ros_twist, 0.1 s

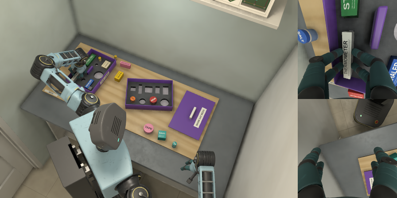R 381 -237 201, 0 0 -100, -33 95 0, 112, tips 19 -66 131, 19 66 131, -19 66 131, -19 -66 131. L 145 670 57, -15 24 -96, 50 -82 -28, 15, tips 19 15 131, 19 -16 131, -19 -16 130, -19 16 130. Base. Camera -50 -452 1555, 28 43 -86, 87 -50 3

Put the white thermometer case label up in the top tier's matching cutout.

right_twist: {linear: {x: 0.000, y: 0.000, z: 0.000}, angular: {x: 0.00, y: 0.00, z: 0.00}}
right_gripper: {position: 0.112}
right_thumb: {thumb_x: 0.000, thumb_y: 0.000, thumb_z: 0.000}
right_index: {index_x: 0.000, index_y: 0.000, index_z: 0.000}
right_middle: {middle_x: 0.000, middle_y: 0.000, middle_z: 0.000}
right_ring: {ring_x: 0.000, ring_y: 0.000, ring_z: 0.000}
left_twist: {linear: {x: -0.005, y: 0.005, z: 0.001}, angular: {x: 0.00, y: -0.06, z: 0.00}}
left_gripper: {position: 0.000}
left_thumb: {thumb_x: 0.000, thumb_y: 0.000, thumb_z: 0.000}
left_index: {index_x: 0.000, index_y: 0.000, index_z: 0.000}
left_middle: {middle_x: 0.000, middle_y: 0.000, middle_z: 0.000}
left_ring: {ring_x: 0.000, ring_y: 0.000, ring_z: 0.000}
cmd_vel: {linear: {x: 0.000, y: 0.000}, angular: {z: 0.00}}
